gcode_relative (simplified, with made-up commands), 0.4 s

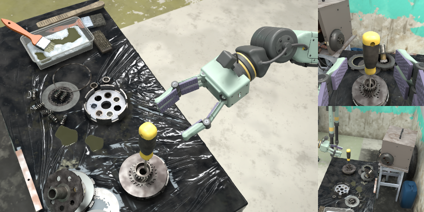R 571 328 694, -8 96 -29, 100 8 1, 70. Camera 290 554 1226, 49 -32 -81, -50 -86 4

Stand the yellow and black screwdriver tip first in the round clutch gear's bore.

G91 G1 X3.3 Y-45.1 Z27.7
